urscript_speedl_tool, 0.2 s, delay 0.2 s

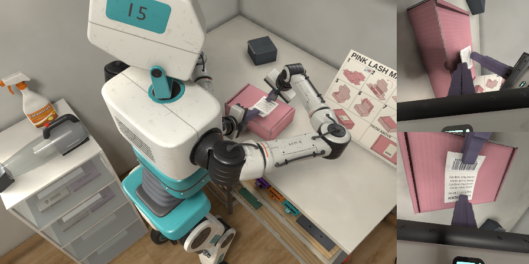R 209 988 934, -18 89 41, -65 -42 64, 0. L 142 987 860, 63 42 65, 29 -91 31, 0. Base. Camera 1081, -7 78 62, 100 9 0

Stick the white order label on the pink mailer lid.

speedl(in_tool([0.000, 0.000, 0.000, 0.00, 0.00, 0.00]), a=5) # right
rq_move(255) # right
speedl(in_tool([0.000, 0.000, 0.000, 0.00, 0.00, 0.00]), a=5) # left
rq_move(227) # left
set_base([0.000, 0.000, 0.00])
